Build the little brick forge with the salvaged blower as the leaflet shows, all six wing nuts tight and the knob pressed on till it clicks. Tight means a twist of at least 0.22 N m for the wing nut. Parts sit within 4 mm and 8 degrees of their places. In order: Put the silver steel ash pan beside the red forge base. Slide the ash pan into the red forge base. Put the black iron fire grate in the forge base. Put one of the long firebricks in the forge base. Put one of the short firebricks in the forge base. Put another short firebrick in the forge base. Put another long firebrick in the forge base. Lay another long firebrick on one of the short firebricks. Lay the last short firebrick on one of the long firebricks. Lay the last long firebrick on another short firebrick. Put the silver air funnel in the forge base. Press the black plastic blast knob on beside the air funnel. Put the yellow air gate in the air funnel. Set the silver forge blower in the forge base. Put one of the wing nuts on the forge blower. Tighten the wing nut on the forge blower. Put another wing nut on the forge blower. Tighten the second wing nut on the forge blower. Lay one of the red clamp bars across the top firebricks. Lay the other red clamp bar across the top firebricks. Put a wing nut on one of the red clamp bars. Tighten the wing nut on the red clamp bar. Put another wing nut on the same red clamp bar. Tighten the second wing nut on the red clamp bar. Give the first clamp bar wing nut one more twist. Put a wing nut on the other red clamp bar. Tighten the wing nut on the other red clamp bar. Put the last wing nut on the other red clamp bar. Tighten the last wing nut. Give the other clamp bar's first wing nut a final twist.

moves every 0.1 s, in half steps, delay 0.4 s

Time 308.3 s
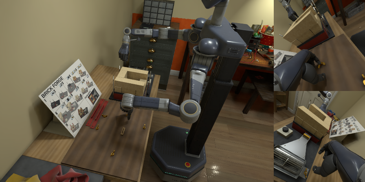C536 R491675590506600499479500402029t515517624i515577626m506544574r490541566l479539560e567620621 L502698456500600500505500400020t515478625i516430625m506457574r490460566l479461560e572638404

hold
hold
hold
L504502504
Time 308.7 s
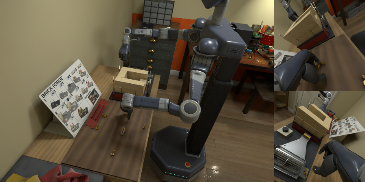C536 R491675590506600499479500402029t515517624i515577626m506544574r490541566l479539560e567620621 L502698456500600500505500400021t515478625i515428625m506457574r490460566l479461560e572638404

L505502508
L503502508
L503502508
L503500508i500501501
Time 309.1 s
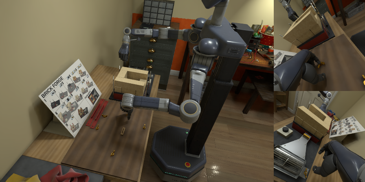C536 R491675590506600499479500402029t515517624i515577626m506544574r490541566l479539560e567620621 L502698456500600501505501400021t515478625i515428625m506457574r490460566l479461560e572638404

L503500508
L502500506i500501500
Li500502500
hold
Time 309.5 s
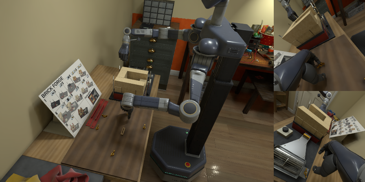C536 R491675590506600499479500402029t515517624i515577626m506544574r490541566l479539560e567620621 L503698457500600500505500400021t515478625i515427625m506457574r490460566l479461560e572638404

Li500502500
Li500502499
Li500502499
L502502500
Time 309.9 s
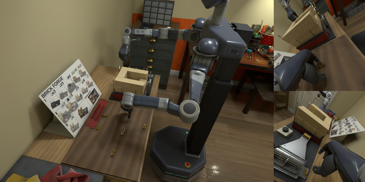C536 R491675590506600499479500402029t515517624i515577626m506544574r490541566l479539560e567620621 L503698458500600500505500400021t515478625i515428626m506457574r490460566l479461560e571639404

L502502498
hold
hold
hold
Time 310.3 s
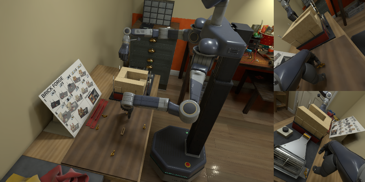C536 R491675590506600499479500402029t515517624i515577626m506544574r490541566l479539560e567620621 L503698458500600500505500400020t515478625i515429625m506457574r490460566l479461560e571639404

hold
hold
hold
L502502504
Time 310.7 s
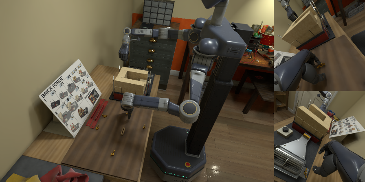C536 R491675590506600499479500402029t515517624i515577626m506544574r490541566l479539560e567620621 L503699458500600500505500400020t515478625i515429625m506457574r490460566l479461560e572639404

L502504506
L502504506
L502504506i500500501e494496500
L502504506
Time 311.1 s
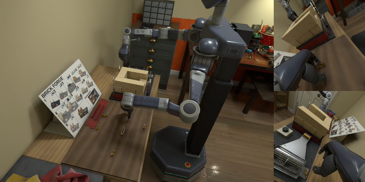C536 R491675590506600499479500402029t515517624i515577626m506544574r490541566l479539560e567620621 L503699458500600500505500400020t515478625i515429625m506457574r490460566l479461560e572639404

hold
L502496506
L503494508i500500499
L502488504
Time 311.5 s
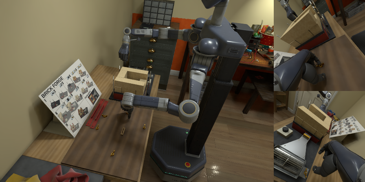C536 R491675590506600499479500402029t515517624i515577626m506544574r490541566l479539560e567620621 L503700460500600500505500400021t515478625i515429626m506457574r490460566l479461560e571639405

L502484502
L502482498
L502482496
L502488498
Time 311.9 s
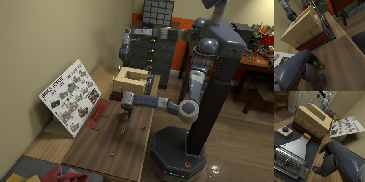C536 R491675590506600499479500402029t515517624i515577626m506544574r490541566l479539560e567620621 L503699461500600500505500400020t515478625i515429625m506457574r490460566l479461560e571638405

hold
hold
L495494508500510500500t500495499i500503500
L487492515500520500500t500494499i500504500
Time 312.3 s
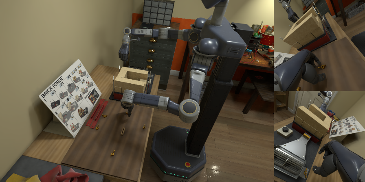C536 R491675590506600499479500402029t515517624i515577626m506544574r490541566l479539560e567620621 L503696460500600500505500400020t515478625i515429625m506457574r490460566l479461560e571637404

L483492517500524500500t500494500
L485492515500522500500i500504500
L493494509500514500500t500497500i500504500
Li500504500
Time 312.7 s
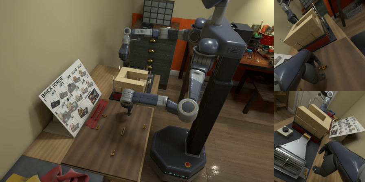C536 R492675590506600499479500402029t515517624i515577626m506544574r490541566l479539560e567620621 L502695461500600500500500400018t515476624i515430625m506457574r490460566l479461560e569637404

L502498500t500489497i501509498m500500499r500500499l500500499
Lt500499500i500501500m500499500r500500501l501500500
L502502500t500490497i501510497m500500499r500500499l500500499
L502516500500498500500t500498500i500503500r501500500l501500500e498500502
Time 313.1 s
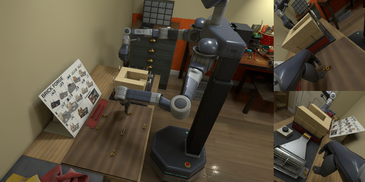C536 R491675590506600499479500402029t515517624i515577626m506544574r490541566l479539560e567620621 L499694464500600500487500401010t516471624i515435625m506457574r490460566l479461560e561635407

L504530500t501487496i502513496m500500497r500500497l500500498
L504532500498498502500t500507502i499493502m500500501r500500501l500500501
L502524500t499509502
L502512500500500500500
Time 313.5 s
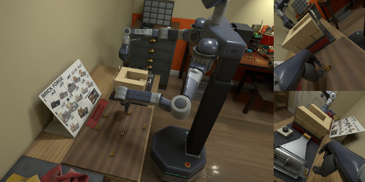C536 R491675590506600499479500402029t515517624i515577626m506544574r490541566l479539560e567620621 L499694464500600500487500401000t515464623i516442624m507457574r490460566l479461559e561635408

hold
hold
hold
hold
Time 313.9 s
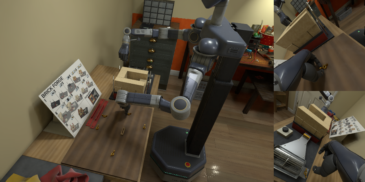C536 R491675590506600499479500402029t515517624i515577626m506544574r490541566l479539560e567620621 L499701464500600500488499401004t515467624i516439625m507457574r490460566l479461560e562637408

Lt500496500i500503500
Li500504500
Lt500496500i500504500
Lt500496500i500504500
Li500504500
Lt500497500i500505500
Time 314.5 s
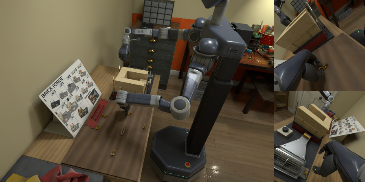C536 R491675590506600499479500402029t515517624i515577626m506544574r490541566l479539560e567620621 L499701464500600500488500401006t515468624i515439625m507457575r490460566l479461560e562638409

Lt500496500i501505500
Li501505500
Lt500496500
L502500500t500498499i500504498m500500499r500500499l500500499
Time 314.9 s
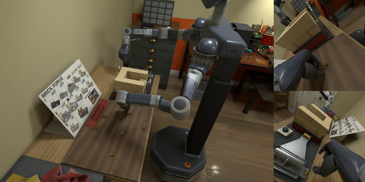C536 R491675590506600499479500402029t515517624i515577626m506544574r490541566l479539560e567620621 L499701464500600500488500401000t515464624i516443625m507457575r490460566l479461560e562638409

Lt501495498i501506497m500500497r500500497l501500497
hold
Lt501493498i501507498m500500497r500500497
L502492500m500500497r500500497l500500497
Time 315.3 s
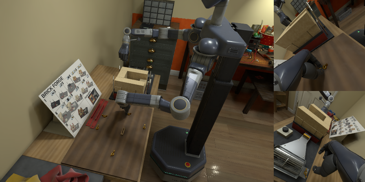C536 R491675590506600499479500402029t515517624i515577626m506544574r490541566l479539560e567620621 L499701464500600500488500401000t515462625i517446626m507457575r490460566l479461560e562637409

L502466500m500500497
L502434500
L502410502m500500497r500499498l500499499e493460482
L504400504e489450481
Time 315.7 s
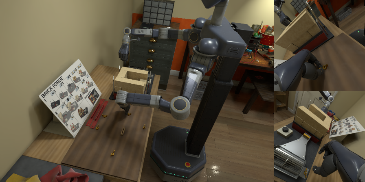C536 R491675590506600499479500402029t515517624i515577626m506544574r490541566l479539560e567620621 L499701464500600500488500401000t515461624i516447626m507457571r490460563l479461557e562638409

L507396508e487450485
L509398517500502500500e483452491
L514404535500506500500
L522414553500508500500
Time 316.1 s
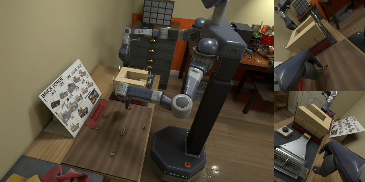C536 R491675590506600499479500402029t515517624i515577626m506544574r490541566l479539560e567620621 L499685464500600500488500401000t515461624i516448626m507456568r490459560l479460554e562632406

L529432570500510500500e467470512
L536452584500512498500e459476521
L538472592500512498500e456488529
L538486596502512500500e454494535
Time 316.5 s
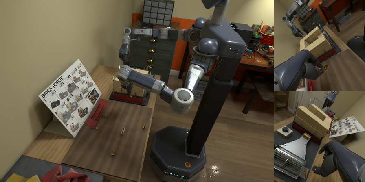C536 R491675590506600499479500402029t515517624i515577626m506544574r490541566l479539560e567620621 L501664469499600499485499401000t515461624i516448626m507457567r490459560l479460554e559622403

L539494598502514500500e451496541
L541498598500514500500e447494548
L541498598500514500500e446496556
L539498598502514500500e448496560
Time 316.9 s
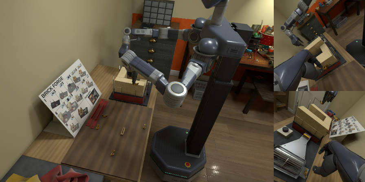C536 R491675590506600499479500402029t515517624i515577626m506544574r490541566l479539560e567620621 L509655488500600499477499403000t515461624i516448626m507457567r490459560l479460554e551617407

L541498598502514500500e450494563
L540498596500512502500e451492573
L540498596500512502500e455496579
L539498598502514500500e460498585
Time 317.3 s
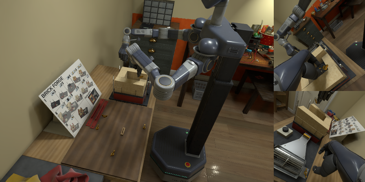C536 R491675590506600499479500402029t515517624i515577626m506544574r490541566l479539560e567620621 L517654510500600499466499406000t515461624i516448626m507457567r490459560l479460554e540615417

L539498598502514500500e464494591
L538498596502514500500e470492594
L540498596502514500500e477492600
L540498596500512500500
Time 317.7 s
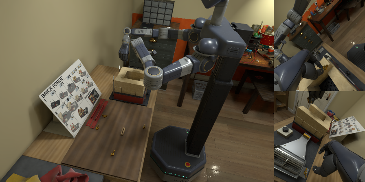C536 R491675590506600499479500402029t515517624i515577626m506544574r490541566l479539560e567620621 L525654532500600499457499410000t515461624i516448626m507457567r490459560l479460554e529613433

L540498596500512502500
L540500596502514502500e501496604
L538510594502514500500e509498602
L538522590502512500500e517506597
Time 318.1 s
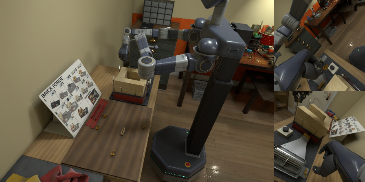C536 R491675590506600499479500402029t515517624i515577626m506544574r490541566l479539560e567620621 L534654554500600499447499415000t515461624i516448626m507457567r490459560l479460554e522611454

L533544578502512500500
L528566564502510500500
L519584545502506502500
L512596525502504502500e524548530
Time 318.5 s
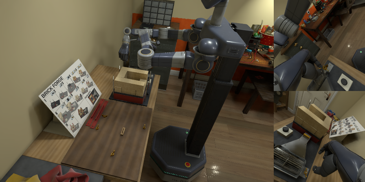C536 R491675590506600499479500402029t515517624i515577626m506544574r490541566l479539560e567621621 L542656575500600499439499421000t515461624i516448626m507457567r490459560l479460554e522610478

L505600508e521550515
L502600500e518548507
L502588496
L502566498
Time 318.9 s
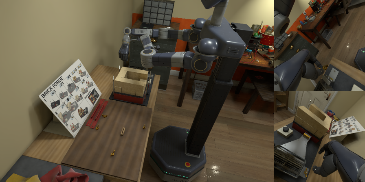C536 R491675590506600498479500402029t515517624i515577626m506544574r490541566l479539560e567621621 L547671589500600499433499425000t515461624i516448626m507457567r490459560l479460554e527618494

L502534498
hold
L500498496
hold
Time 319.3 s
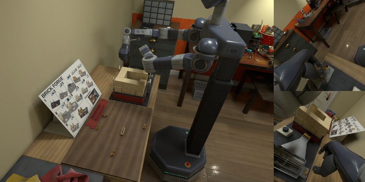C536 R491675590506600499479500402029t515517624i515577626m506544574r490541566l479539560e567620621 L547692589500600499433499426000t515461624i516448626m507457567r490459560l479460554e532628496

hold
hold
hold
Lt502494498i501506498m500499500l500499499
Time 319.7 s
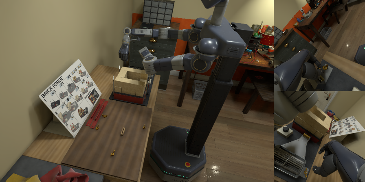C536 R491675590506600499479500402029t515517624i515577626m506544574r490541566l479539560e567620621 L547695589500600500433500426000t515461624i516448626m507457567r490459560l479460554e533630497

L502498496
hold
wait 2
L504498498502500494500
L504500498501500488500
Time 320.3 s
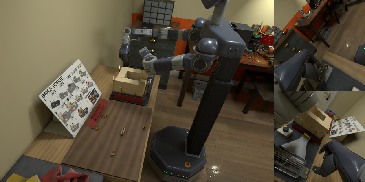C536 R491675590506600499479500402029t515517624i515577626m506544574r490541566l479539560e567620621 L547695589500600500433500426000t515461624i516447626m507456566r490459559l478459553e533630496

L504502498501500492500
L504502498
L502502496
hold
hold
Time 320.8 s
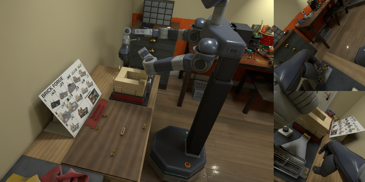C536 R491675590506600499479500402029t515517624i515577626m506544574r490541566l479539560e567620621 L548695589504600500433503426000t515461624i516447626m507456567r490459559l478459553e533632496

hold
L500498500500500498500
hold
L502500498502500498500
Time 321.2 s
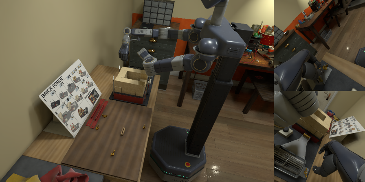C536 R491675590506600499479500402029t515517624i515577626m506544574r490541566l479539560e567620621 L548696589505600501433504426000t515461624i516447626m507456567r490459559l478459553e534632496

L502504498
L502506498
L502506498
L502508498
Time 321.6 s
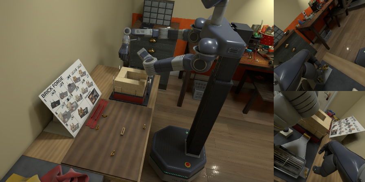C536 R491675590506600498479500402029t515517624i515577626m506544574r490541566l479539560e567620621 L548696589506600501433505426000t515461624i516447626m507456567r490459559l478459553e534632497

L502508498
hold
L502500498
hold
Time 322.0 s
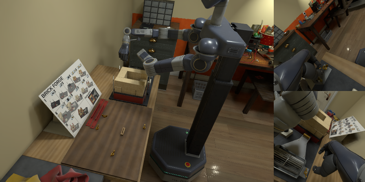C536 R491675590506600499479500402029t515517624i515577626m506544574r490541566l479539560e567620621 L548698589507600501433505426000t515461624i516447626m507456567r490459559l478459553e534634496

hold
Lt501495499i501505499
Lt500498500i500502500
Lt500501500i500499500
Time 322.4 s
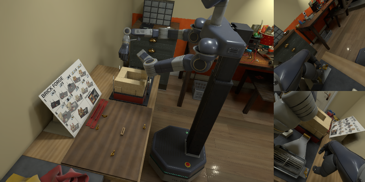C536 R491675590506600499479500402029t515517624i515577626m506544574r490541566l479539560e567620621 L548699589507600501433505426000t515461624i516447626m507456567r490459559l478459553e535634497

Lt500502500i500498500
Lt500503500i499496500
Lt500504499i499493500
Lt500512500i498482499m500501503r500500502l500500502
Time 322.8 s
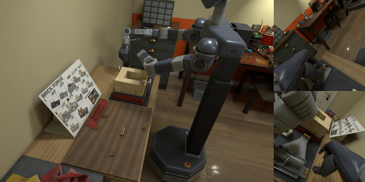C536 R491675590506600499479500402029t515517624i515577626m506544574r490541566l479539560e567620621 L548699589507600501433505426000t515462625i516447626m507456567r490459559l478459553e535634497

Lt500519500i498472498m500501505l500500503
Lt500515500i499481499m500501505l501502505
Lm500500504r500500502l501502503
Lm500500503l501501503
Lt500501500i500501500r500500502l500500502
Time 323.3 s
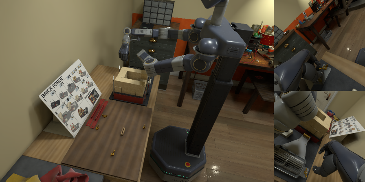C536 R491675590506600499479500402029t515517624i515577626m506544574r490541566l479539560e567620621 L548699589507600501433505426004t515468624i516442626m507456567r490459560l478459554e535634497

Lr500500502
hold
Lr500500502
hold
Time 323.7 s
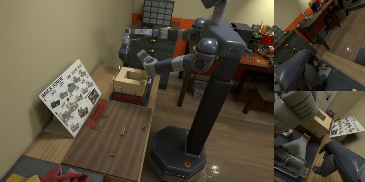C536 R491675590506600499479500402029t515517624i515577626m506544574r490541566l479539560e567620621 L548699589507600501433505426028t515483624i515423625m507457574r490459563l479461559e535634497

Lr500501501
hold
L510498497
L516498497
L518498501
L514498505
L509498509
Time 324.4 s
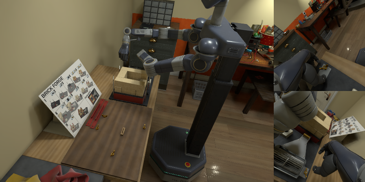C536 R491675590506600499479500402029t515517624i515577626m506544574r490541566l479539560e567620621 L548699589507600501433505426028t515483624i515423625m507457574r490460566l479461560e535634497

L501498512e505490518
L501498510
L501498510
L503500508
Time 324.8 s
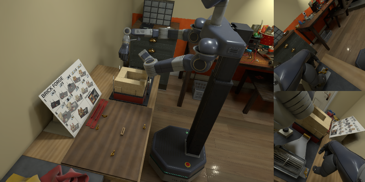C536 R491675590506600499479500402029t515517624i515577626m506544574r490541566l479539560e567620621 L551699590507600501433505426028t515483624i515423625m507457574r490460566l479461560e535635497

L504498506
L508498505
L511498507
L513498507
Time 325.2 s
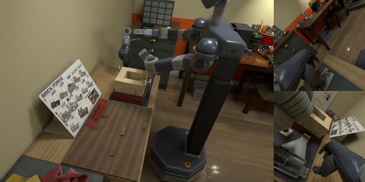C536 R491675590506600499479500402029t515517624i515577626m506544574r490541566l479539560e567620621 L551699593507600501433505426028t515483624i515423625m507457574r490460566l479461560e536633500

L512498505t500496500
L516498503t500495500
L518500501t500494500
L520500499t501492500
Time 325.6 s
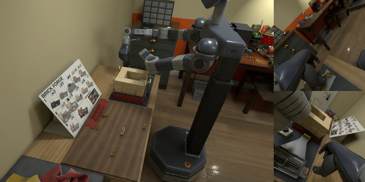C536 R491675590506600499479500402029t515517624i515577626m506544574r490541566l479539560e567620621 L552699595507600501433505426032t515487624i515423625m507457574r490460566l479461560e537633502

L522500497t502491500
L519500491t504491500
L517498487
L517498485t506494500
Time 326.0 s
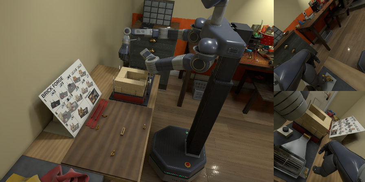C536 R491675590506600499479500402029t515517624i515577626m506544574r490541566l479539560e567620621 L554699596506600501433505426032t513487624i515423625m507457574r490460566l479461560e538633503

L513500483t507496500
L509500481t507499500
L505500482t507501500
L501502480t506504500
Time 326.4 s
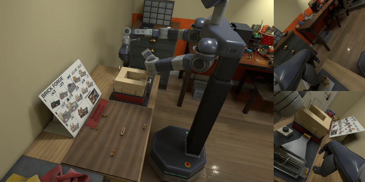C536 R491675590506600498479500402029t515517624i515577626m506544574r490541566l479539560e567620621 L557698595506600501433505426026t511481624i515423625m507457574r490460566l479461560e537634502

L499502480t505506500
L495502482t503507500
L491502485t502508500
L489502487t500508501
